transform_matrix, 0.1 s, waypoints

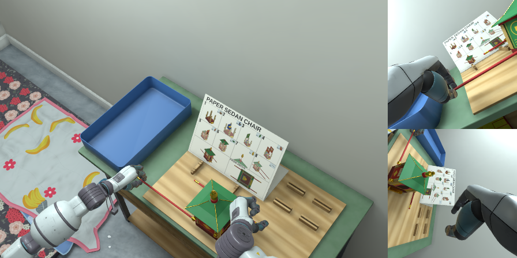R 690 -131 393, 60 -34 -72, 55 83 6, 23, tips 21 27 153, 23 88 154, 8 55 93. L 673 434 91, 50 -4 -87, -87 7 -50, 3, tips 21 -47 153, 29 -70 154, 6 -70 155. Base. Camera 97 -448 1761, 44 41 -80, 60 -80 -8
right matrix: -0.581 0.552 0.598 0.690 0.435 0.832 -0.344 -0.131 -0.688 0.060 -0.724 0.393; gripper: 0.023; thumb: 0.021 0.027 0.153; index: 0.023 0.088 0.154; middle: 0.008 0.055 0.093
left matrix: -0.076 -0.865 0.496 0.673 -0.997 0.067 -0.036 0.434 -0.002 -0.497 -0.868 0.091; gripper: 0.003; thumb: 0.021 -0.047 0.153; index: 0.029 -0.070 0.154; middle: 0.006 -0.070 0.155
base: 0.000 0.000 0.000

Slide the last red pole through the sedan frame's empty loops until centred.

right matrix: -0.582 0.550 0.600 0.690 0.436 0.833 -0.341 -0.130 -0.687 0.063 -0.724 0.393; index: 0.022 0.088 0.154; middle: 0.008 0.055 0.092
left matrix: -0.074 -0.865 0.496 0.673 -0.997 0.063 -0.039 0.412 0.003 -0.498 -0.867 0.090; gripper: 0.000; thumb: 0.023 -0.062 0.149; index: 0.029 -0.060 0.151; middle: 0.006 -0.065 0.153
base: 0.001 0.000 0.000
